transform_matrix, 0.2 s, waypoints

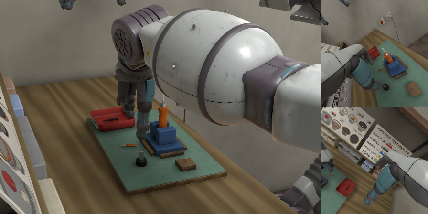R 535 -450 315, 0 0 -100, 100 0 0, 119, tips 21 -14 152, 30 130 154, 6 130 155. L 566 -198 94, -2 -6 -100, 23 97 -6, 44, tips 21 -12 152, 22 -98 147, 9 -55 93. Camera 963 510 451, -51 -78 -37, -84 54 2
right matrix: 0.000 1.000 0.000 0.535 1.000 0.000 -0.001 -0.450 -0.001 0.000 -1.000 0.315; gripper: 0.119; thumb: 0.021 -0.014 0.152; index: 0.030 0.130 0.154; middle: 0.006 0.130 0.155
left matrix: -0.973 0.229 -0.017 0.566 0.230 0.971 -0.062 -0.198 0.002 -0.064 -0.998 0.094; gripper: 0.044; thumb: 0.021 -0.012 0.152; index: 0.022 -0.098 0.147; middle: 0.009 -0.055 0.093

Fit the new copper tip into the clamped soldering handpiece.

right matrix: 0.000 1.000 0.000 0.535 1.000 0.000 0.000 -0.450 0.000 0.000 -1.000 0.315
left matrix: -0.960 0.280 -0.016 0.563 0.281 0.958 -0.051 -0.211 0.001 -0.054 -0.999 0.093; gripper: 0.031; thumb: 0.024 -0.022 0.135; index: 0.024 -0.089 0.135
